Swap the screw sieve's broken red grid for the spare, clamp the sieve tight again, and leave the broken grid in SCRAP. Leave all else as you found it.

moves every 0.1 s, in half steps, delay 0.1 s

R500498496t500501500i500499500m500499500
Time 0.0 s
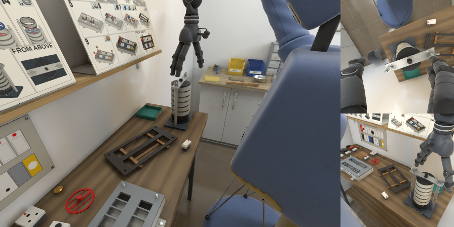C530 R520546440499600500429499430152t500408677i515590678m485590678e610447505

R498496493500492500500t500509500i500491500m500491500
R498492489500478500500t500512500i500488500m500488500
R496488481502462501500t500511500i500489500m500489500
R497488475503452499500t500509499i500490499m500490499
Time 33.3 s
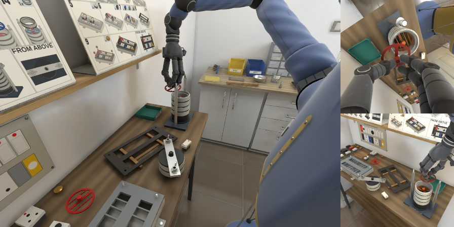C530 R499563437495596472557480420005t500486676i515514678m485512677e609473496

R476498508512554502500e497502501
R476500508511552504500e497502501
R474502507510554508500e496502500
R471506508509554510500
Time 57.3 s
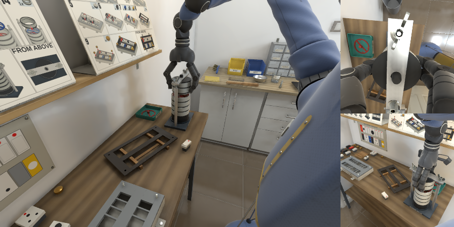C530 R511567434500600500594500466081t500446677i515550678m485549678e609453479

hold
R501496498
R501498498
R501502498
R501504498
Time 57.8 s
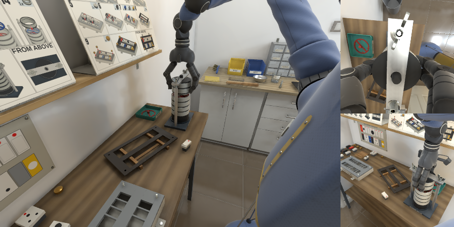C530 R511567434500600500594500466081t500446677i515550678m485549678e609454479

R501502496
R501500496
hold
hold
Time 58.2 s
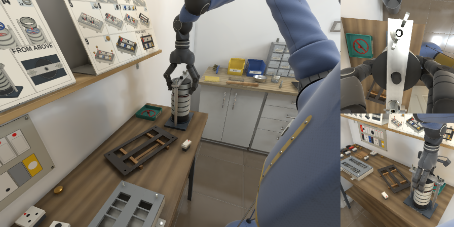C530 R511569434500600500594500466081t500446677i515550678m485549678e608454480

hold
R499496497
R496498499
R496502499
R499504497
R501504496
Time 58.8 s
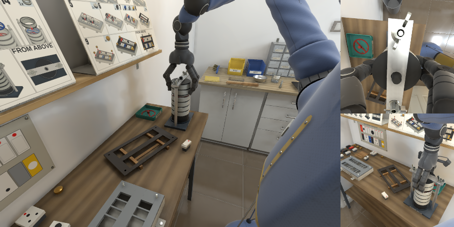C530 R511569434500600500594500466081t500446677i515550678m485549678e608455480

R501506496
R501506498500498500500t500508500i500493500m500495500
R501504498t500499500i500499500m500499500
Rt500498500i500501500m500502500
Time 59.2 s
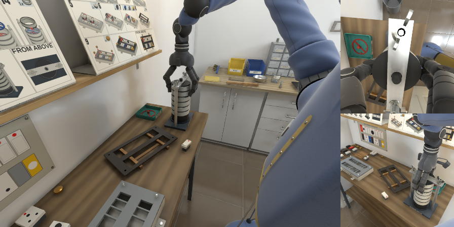C530 R511571434500600500594500466081t500446677i515550678m485549678e607456481

Rt500497500i500503500m500503500
Rt500497500i500504500m500504500
Rt500493500i500510500m500510500
Rt500492500i500510500m500511500
Rt500495500
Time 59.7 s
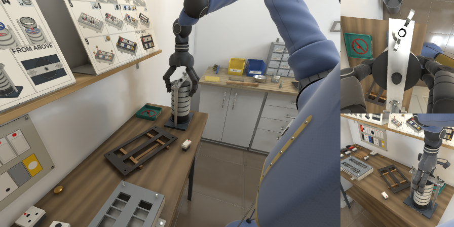C530 R511572434500600500594500466091t500441677i515554679m485554679e607456481

hold
hold
R501474498500502500500
R502446501e522478483
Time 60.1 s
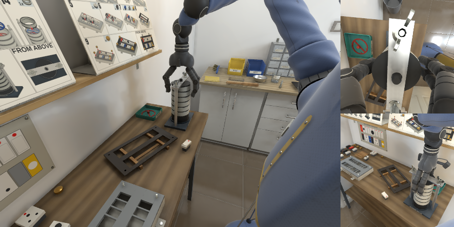C530 R511572434500600500594500466103t500436677i515562679m485562679e607456481

R509420516502502501500
R518414531
R544430543
R567454548e584498509
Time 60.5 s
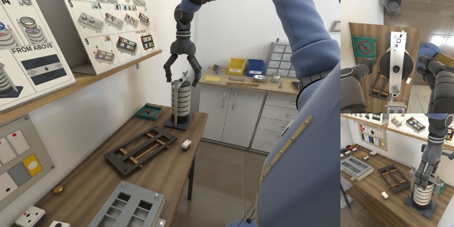C530 R513558438499600500594501465103t500436677i515562679m485563678e615451478

R572478547e580506516
R563490542e566512517
R563498531e562516518
R565498510e561516513
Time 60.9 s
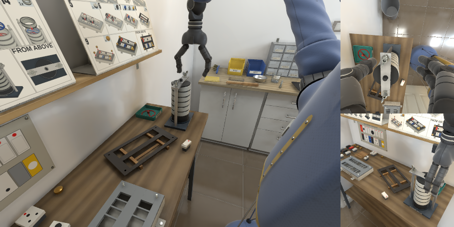C530 R526552448499600500594501465103t500436677i515562679m485563678e632452481

R557496475e543508506
R537498444e514498497
R495500436e475488488
R456500447t500503500e444484485
